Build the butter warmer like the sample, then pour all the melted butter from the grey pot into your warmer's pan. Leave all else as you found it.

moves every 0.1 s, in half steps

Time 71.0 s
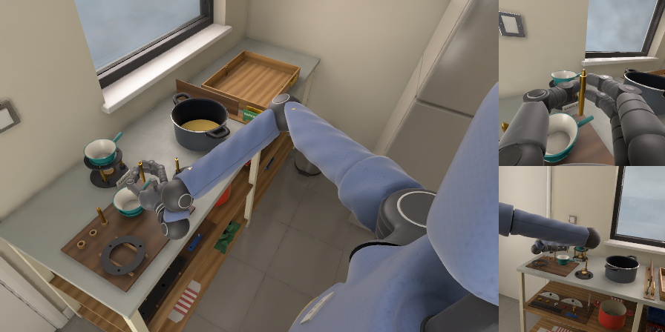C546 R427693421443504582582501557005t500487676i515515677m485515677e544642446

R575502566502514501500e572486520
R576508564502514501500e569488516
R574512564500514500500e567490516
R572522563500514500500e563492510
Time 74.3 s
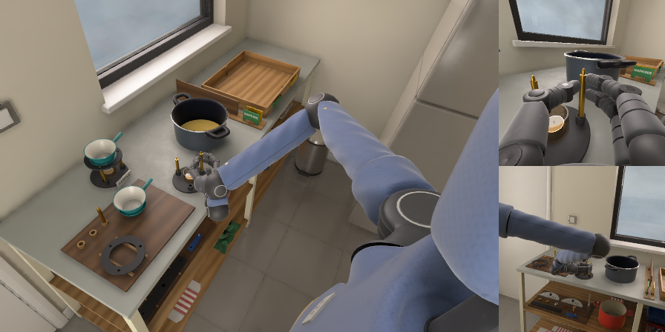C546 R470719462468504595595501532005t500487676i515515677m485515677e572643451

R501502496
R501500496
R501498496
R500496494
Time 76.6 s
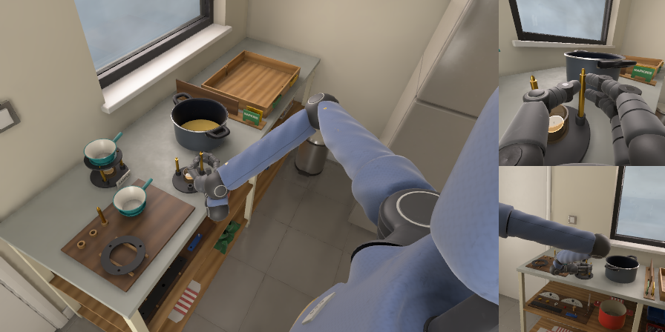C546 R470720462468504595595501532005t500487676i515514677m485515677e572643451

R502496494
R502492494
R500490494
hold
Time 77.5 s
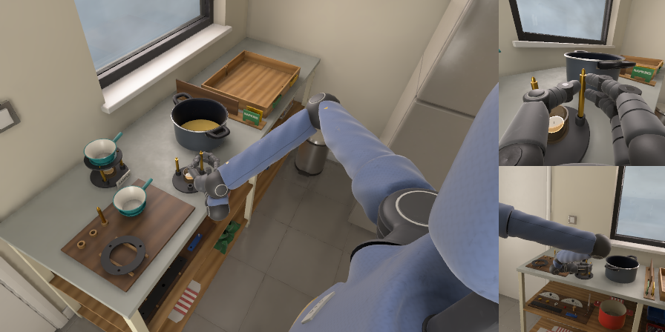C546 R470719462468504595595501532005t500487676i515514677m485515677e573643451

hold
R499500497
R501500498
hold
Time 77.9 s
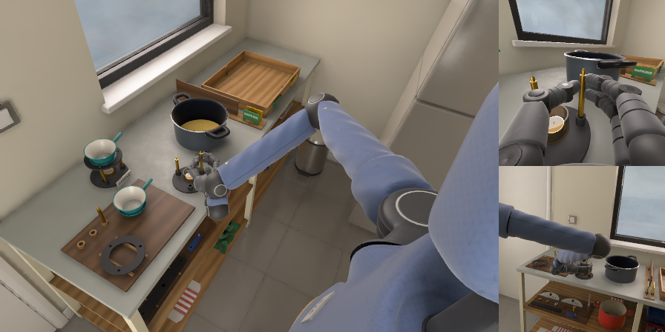C546 R470719462468504595595501532005t500487676i515514677m485515677e573643451

R501498498
hold
R499498497
R499498497
R501500498
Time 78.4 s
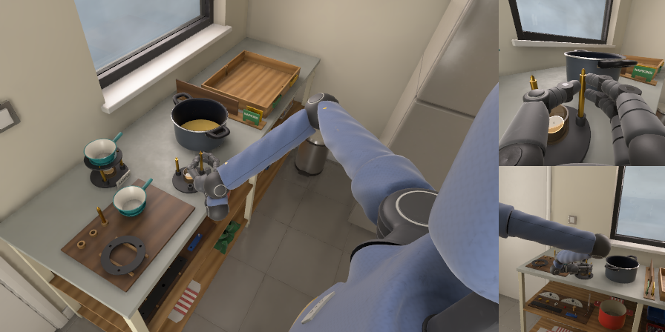C546 R469720463468504595595501532005t500487676i515514677m485515677e572643451

R501500496
hold
hold
hold
R500498496506500502500
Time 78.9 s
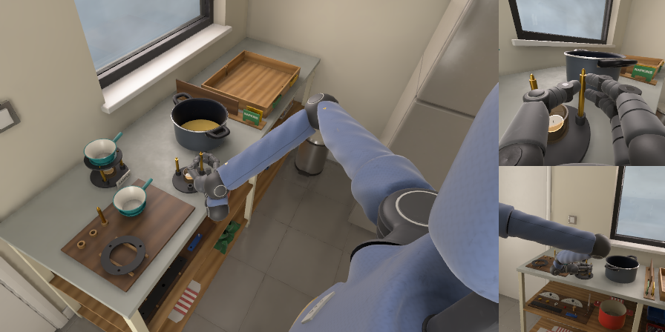C546 R470720462468504595595501532005t500487676i515514677m485515677e572643451

R501502492509500504500
R501508492509500504500
R500510494507500503500e477504498
R502512494
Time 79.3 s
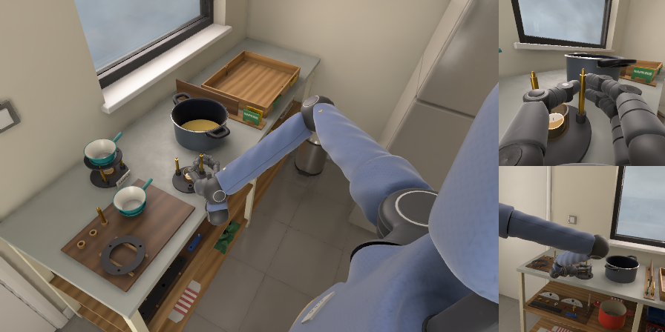C546 R470722461468498595595501533005t500487676i515514677m485515677e569645450

R501512496502500501500
R501508498
R501504498
hold
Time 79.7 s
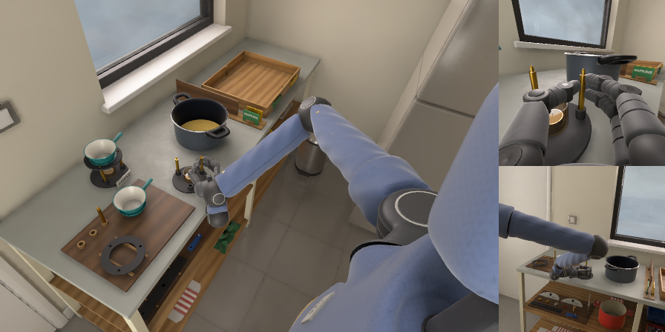C546 R470725462468497595595501533005t500487676i515514677m485515677e567646450

hold
hold
Rt500512495i500489496m500489496
Rt500499500i500499500m500499500
Rt500499500i500501500m500501500
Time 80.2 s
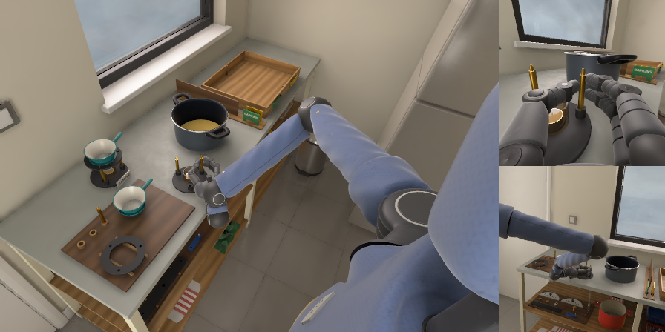C546 R470725462468497595595501533007t500485676i515515678m485515677e567646450

Rt500498500i500503500m500503500
Rt500498500i500504500m500504500
R500498496t500493500i500506500m500507500
Rt500493500m500505500
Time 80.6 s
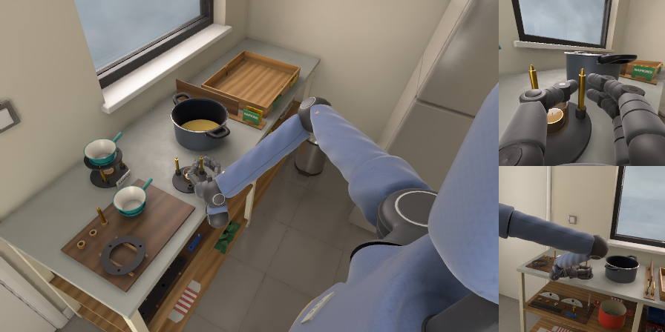C546 R470725461468497595595501533018t500480676i515520678m485521677e567646450

hold
Rt500497500
hold
hold
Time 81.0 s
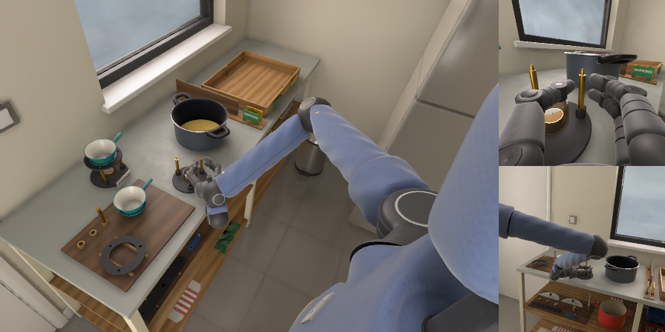C546 R470725461468497595595501533023t500476676i515522678m485522677e567646450

hold
Rm500500501
hold
hold
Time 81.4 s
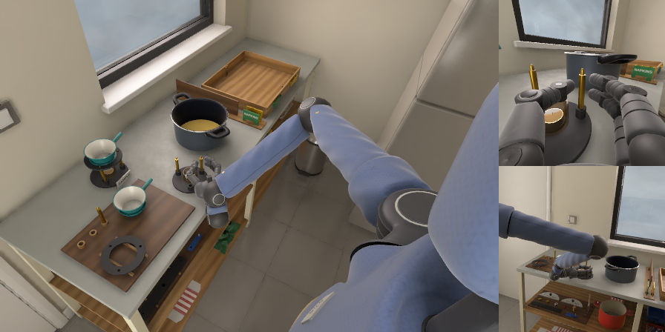C546 R470725461468497595595501533024t500476676i515522678m485523678e567646450

hold
R504486478t500497500i500503500m500503500e487476506
R507478460e468442511
R492470450500498500500i500503500e451434509
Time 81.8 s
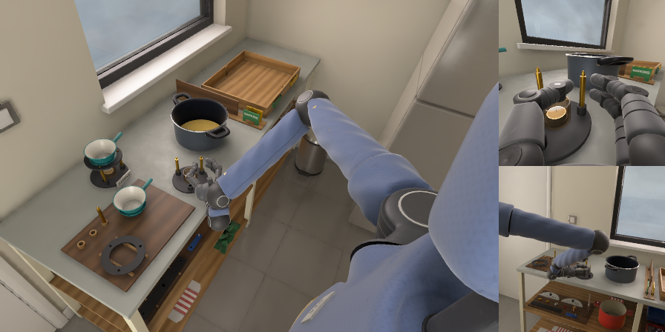C546 R471723457467497594594501533028t500474676i515524678m485525678e564640451

R465466441498496499500e441446503
R444462435496496499500e439462497
R434462433496494499500e440476494
R431464434499492497500e442484490
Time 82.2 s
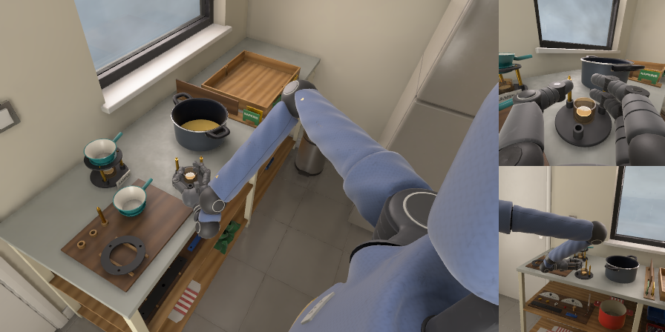C546 R458715442463499593593501537030t500473676i515526678m485526678e552632450

R429468433499492497500e441492487
R428472433498492499500e439498485
R426478432498492499500e445506482
R426482430498492499500e443514480
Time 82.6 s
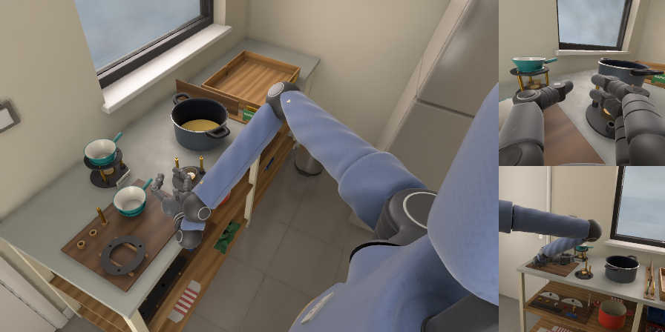C546 R442710427459501591591500541030t500473676i515526678m485526678e539632446

R428488431498492499500e442518477
R426492430498492499500e439516474
R426494430497492497500e440520472
R425496429497492497500
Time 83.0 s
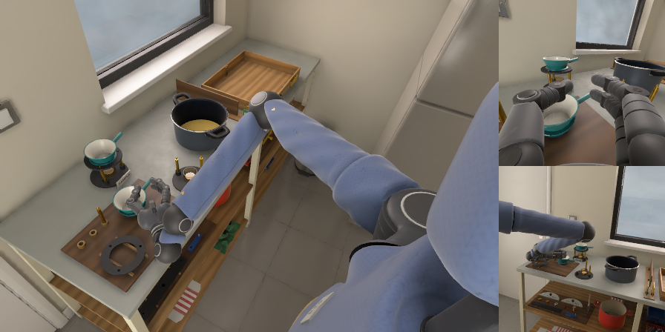C546 R426709412454504589589500546030t500473676i515526678m485526678e526638440

R426498430498492499500
R426502430498490499500
R428508431498490499500e437516462
R431522434498492499500e437518458
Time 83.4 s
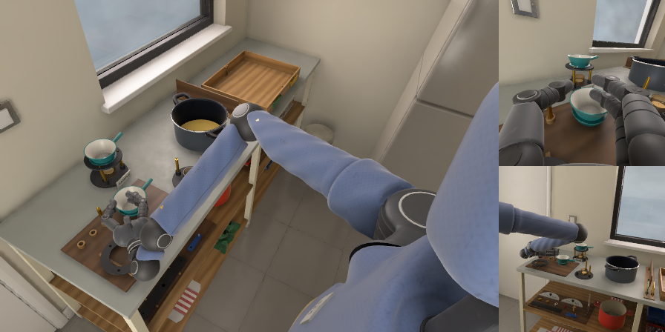C546 R410711396449506586586500551030t500473676i515526678m485526678e512644432

R434536439496492499500e438520456
R445542448496492499500
R460536460499494497500
R477522476499496497500
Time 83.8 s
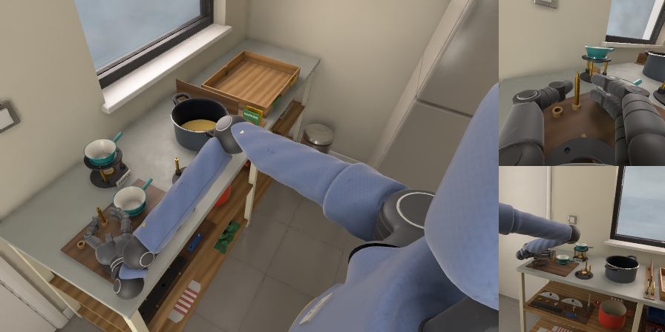C546 R399720386446508584584499554030t500473676i515526678m485526678e501649422

hold
hold
R501496498
hold
hold
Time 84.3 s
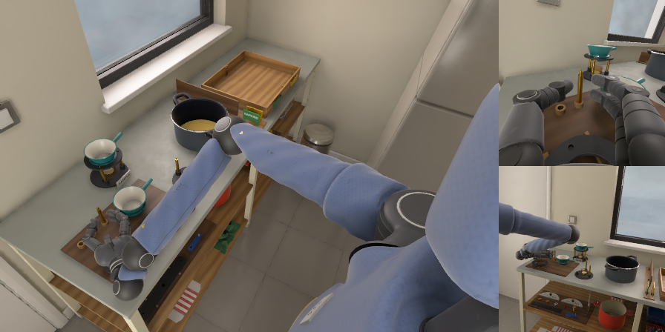C546 R399720386445509583583500555030t500473676i515526678m485526678e500649421

R485508516
R470516533
R472514534
R482508525
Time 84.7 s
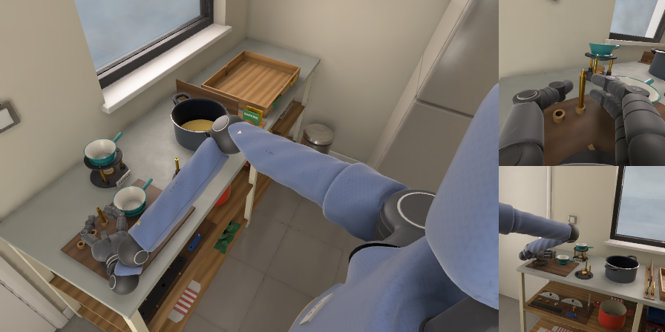C546 R394723391445508583584500555030t500473676i515526678m485526678e498648421

R491502512
hold
R501498496
hold
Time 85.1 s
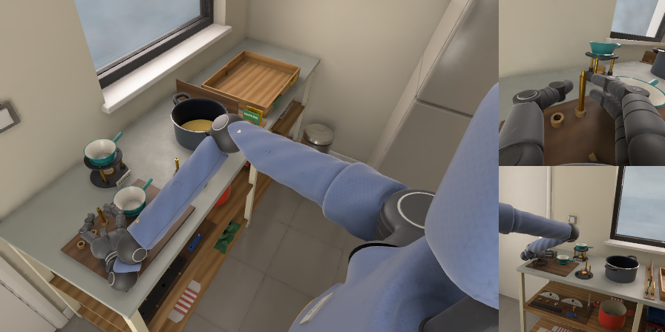C546 R393724393445509583583500555030t500473676i515526678m485526678e498647421

Rt500504500i500496500m500495500
Rt500505500m500494500
Ri500496500
Rt500505500i500496500m500494500
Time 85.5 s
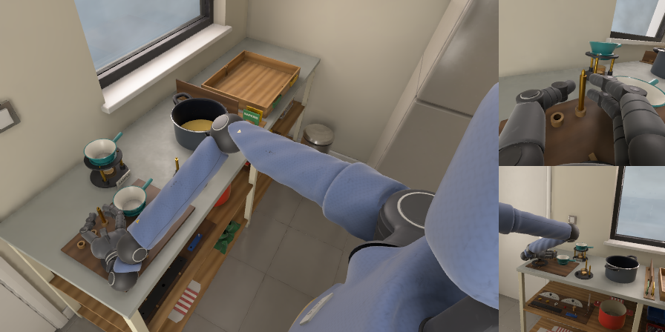C546 R392724393445509583583500555020t500478676i515522678m485520678e498647421

Rt500505500i500496500m500494500
Rt500505500i500496500m500494500
Rt500505500i500496500m500494499
Rt500505500i500496500m500494499
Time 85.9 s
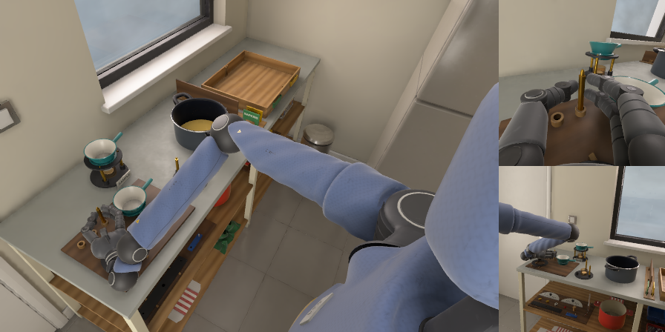C546 R392724393445509583583500555010t500483677i515517678m485515679e498647421

Rt500499500i500496500m500499499
Ri500495500
Ri500495500
Ri500499500
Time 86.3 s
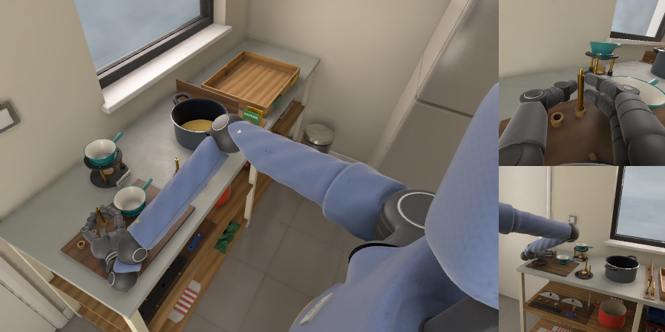C546 R392724393445509583583500555010t500481677i515513678m485514678e498647421

Rt500512495i500494497m500493497
Rt500522490i500487494m500485494
Rt500528486i500481491m500479491
Rt500526487i500480491
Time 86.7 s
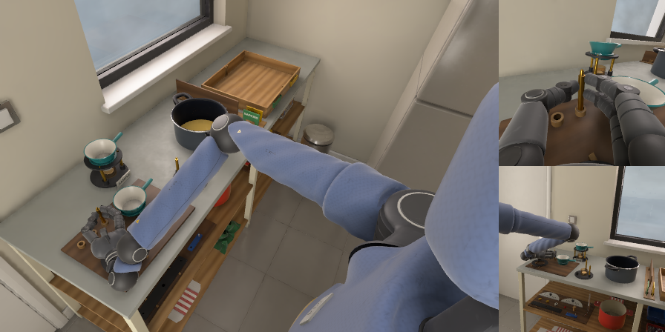C546 R392724393445509583583500555005t500485676i515512678m485513677e498647421

hold
hold
R499478497
R499458497
R499442497e511474515
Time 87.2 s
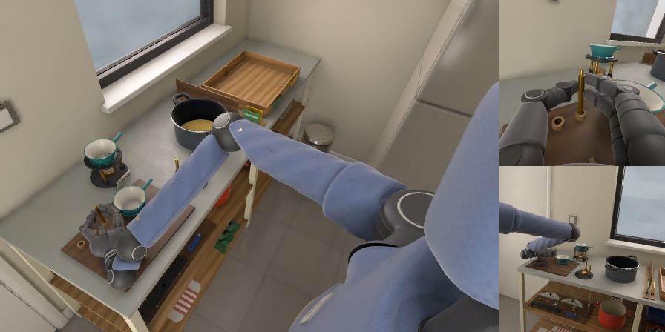C546 R392720393445509583583500555005t500485676i515512678m485513677e500646422

R504434500502498501500e518468520
R520428510501496503500e532464532
R541434522e546460542
R563458538501498503500
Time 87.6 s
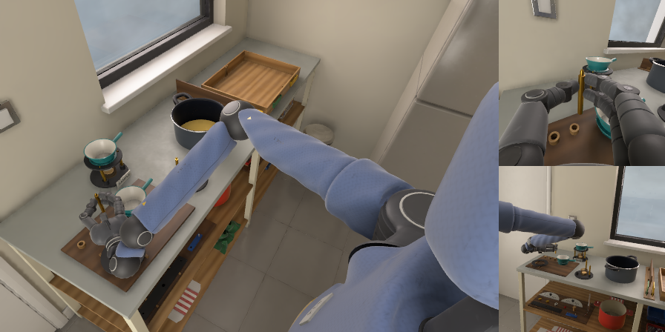C546 R397706396443509582582500557005t500485676i515512678m485513677e506639429

R577482545
R582496548502498501500
R584498548500496500500e554442538
R583498550e549436534
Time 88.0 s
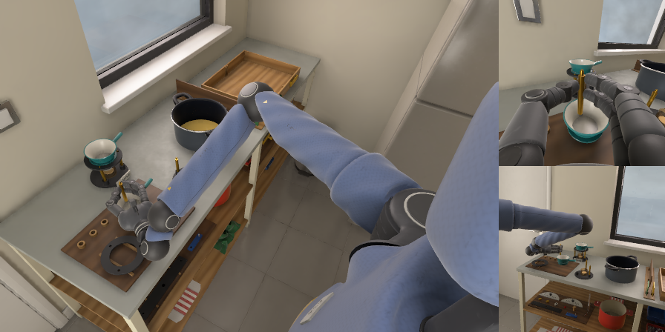C546 R414704407441508580581501559005t500485676i515512678m485513677e519627439

R582498549500498500500e548444530
R582498549e548446525
R583500550500500500500e545446522
R582504549502498501500e551470518
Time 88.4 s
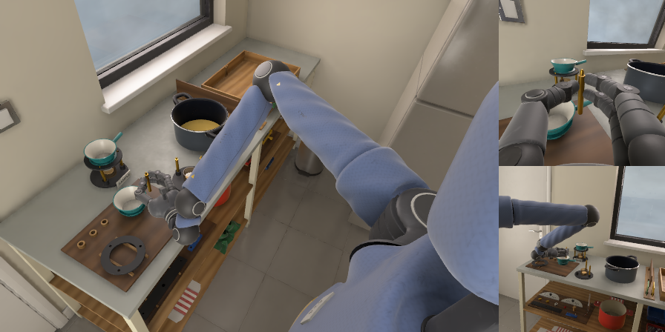C546 R432704419439508579579501561005t500485676i515512678m485513677e528613444

R583506550e562494522
R583512550499500502500e564508523
R582518549499500502500e564520519
R579522546500500500500e562528516
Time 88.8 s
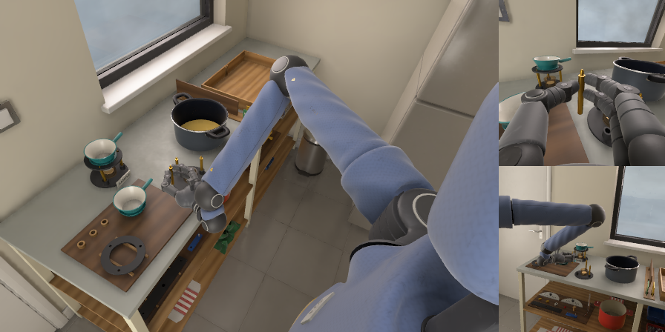C546 R448707430437507578578502563005t500485676i515512678m485513677e541612449

R575526545500500500500e558534516
R554530532502500501500t500524488i500480490e528526505
R530530516502500501500e497518501
R511518504
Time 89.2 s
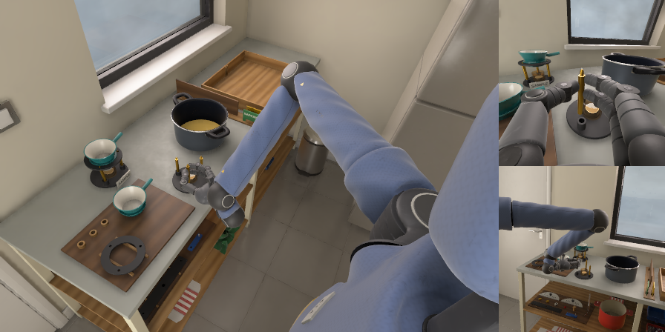C546 R462714439436507576577503564005t500485676i515512677m485513677e548617451

hold
hold
hold
R501508498498500499500
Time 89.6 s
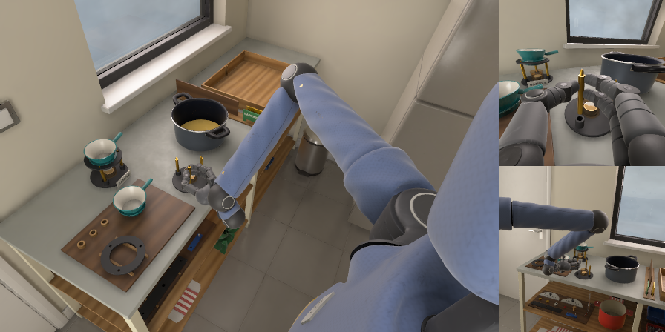C546 R463715440436507577577502564005t500485676i515512677m485513677e549618451

R501520498
R501518496
R501508496
R499502497
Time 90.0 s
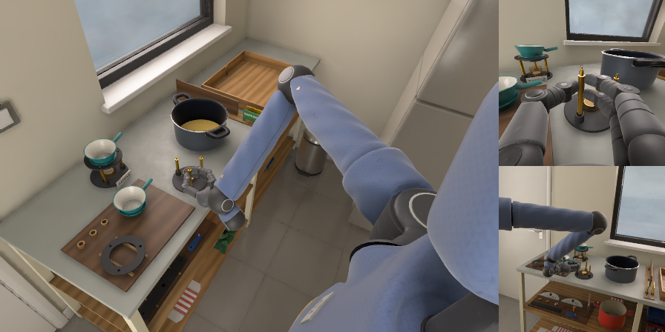C546 R463719440436508577577503564005t500485676i515512677m485513677e547620450

R499502497
R499502497
R498500499
R498500499
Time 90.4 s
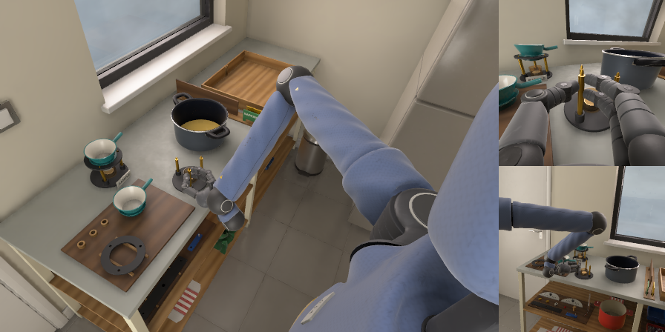C546 R463720440436508577577503564005t500485676i515512677m485512677e546620450

R498500499
hold
R501498496
R501498496
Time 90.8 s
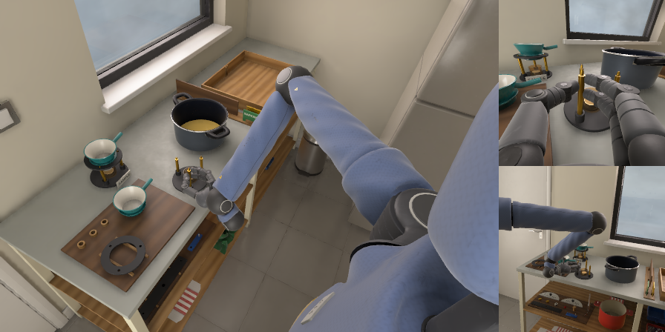C546 R462720440436508577577503564005t500485676i515512677m485512677e545620450

hold
R499496497500500500500
hold
R499498497
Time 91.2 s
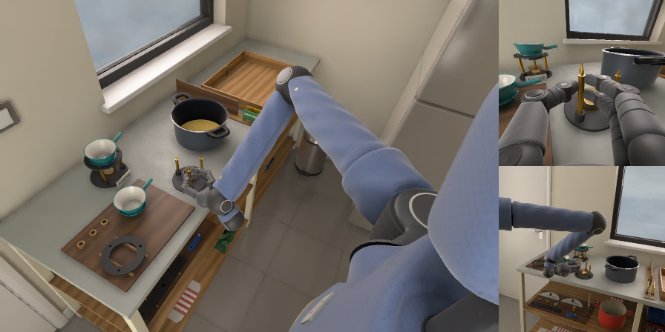C546 R462720440436508577577503564005t500485676i515512677m485512677e545620450

R499506497
R499514497
R499516497
R499514497m500479490
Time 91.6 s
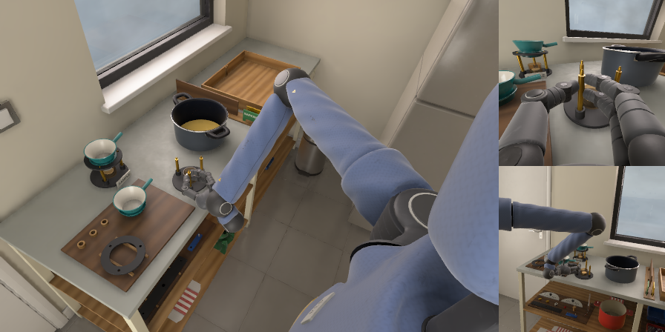C546 R462723440436508577577503564005t500485676i515512677m485512677e543622449

R501508498
hold
hold
hold
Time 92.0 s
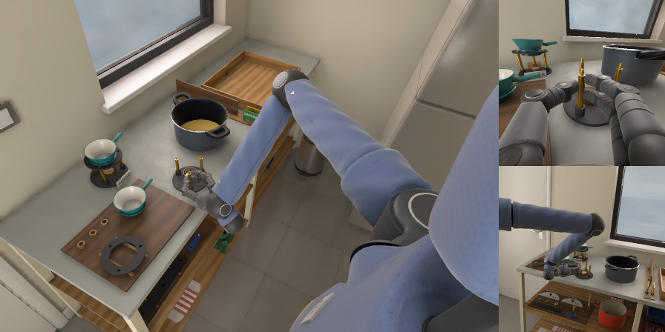C546 R462724440436508577577503564005t500485676i515512677m485512677e543623449

Rt500512495i500489496m500489496
Rt500500501i500499500m500499500
Rt500499500i500502500m500501500
R499500497499500502500t500498500i500503500m500503500
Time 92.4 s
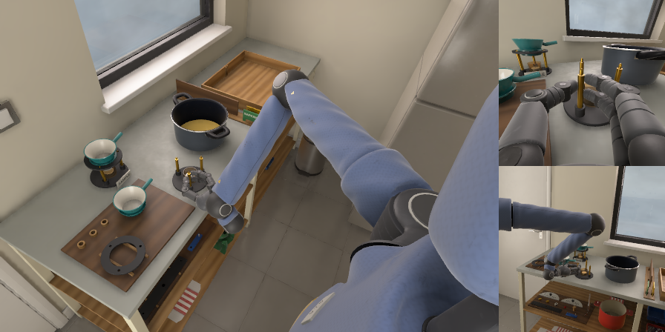C546 R462725440436508577577503564009t500482677i515514678m485514677e543623449

Rt500497499i500504500m500504500
Rt500494499i500508500m500507500
R501496496t500494500m500507500
Rt500497500
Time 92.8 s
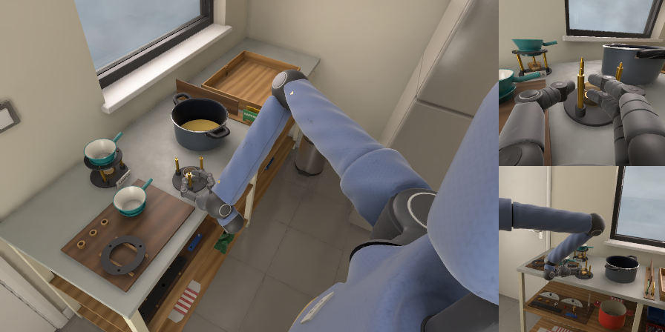C546 R462725440436508577577504564022t500476676i515521678m485521677e542623449

hold
hold
Ri500501500
hold
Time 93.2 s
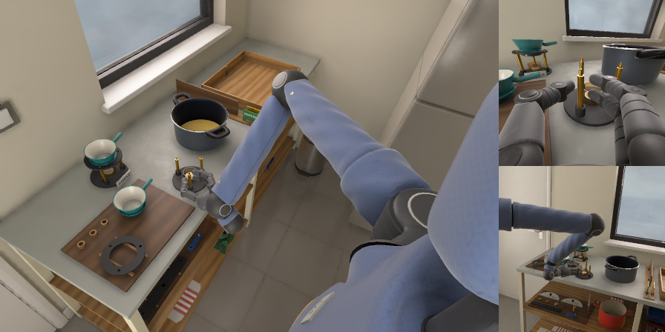C546 R462725440436508577577504564024t500476676i515522678m485522677e542623449

hold
hold
R514482480t500491500i500509500m500510500e532514506
R525468465497500497500t500482500i500518500m500518500e559516513
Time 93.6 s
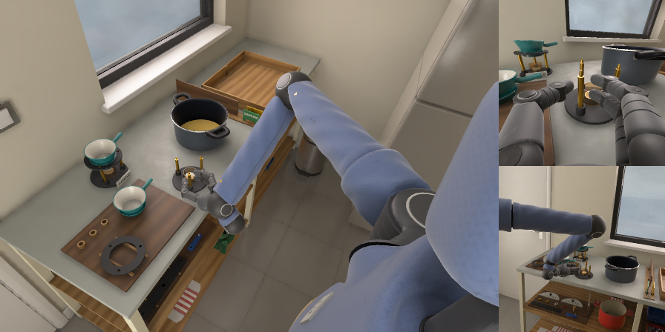C546 R464723438437509577577504563033t500471676i515527678m485527678e546625450

R518462471489500489500t500476500i500524500m500525500e549486513
R501460481481500482500t500474500i500527500m500527500e526450510
R492462488477500476500t500473500i500527500m500527500e510428506
R488464491477500476500t500473500i500528500m500527500e491412501
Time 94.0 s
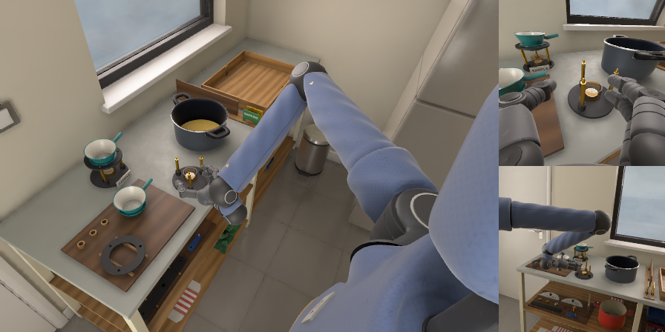C546 R465716435439529574577501563098t500439677i515560679m485560678e555617453

R490468492480500479500t500473500i500527500m500522500e471408497
R493474491485502483500t500474500i500527500m500522501e462410492
R493478491487502484500t500485501i500517499m500514501e455398482
R493480486485500483500i500508499m500511500e454382480
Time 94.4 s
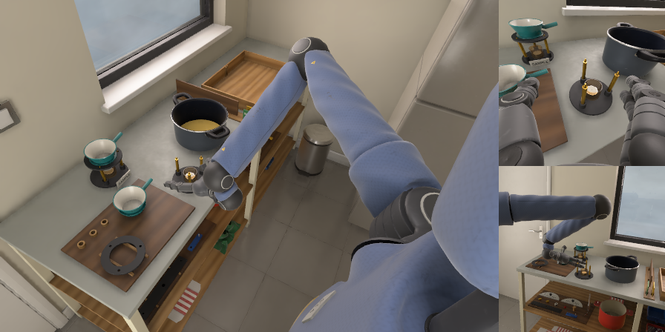C546 R463712435444545570578498563152t500410677i515590678m485586679e551599452

R484474476480500479500t500496499m500506499e487404484
R474468468475500475500t500498499e517444496
R468478455474496473500e523484502
R462486444474496473500e503492499
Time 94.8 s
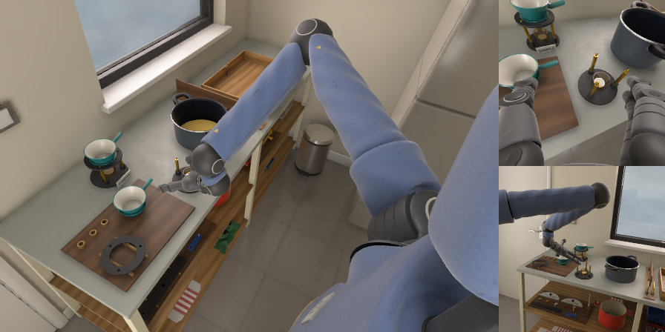C546 R458708427453565560576495565152t500408677i515590678m485590678e550586449

R452494432475494475500e466484489
R445502420478492479500
R445510416481492482500
R446516414483492483500
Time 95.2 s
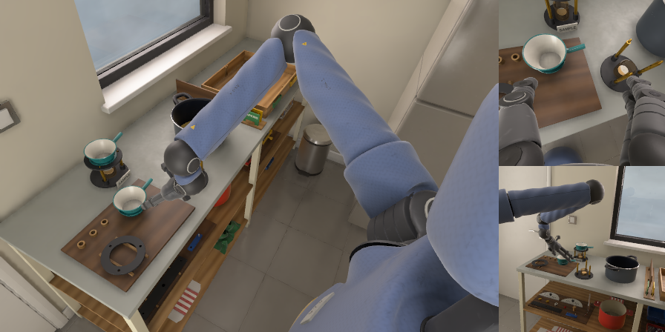C546 R447710410462580547571493570152t500408677i515590678m485590678e536583444

R447518417484492485500e435506479
R445518416482490484500e442508479
R445518416481488482500e444512478
R446516419479488481500e447514477
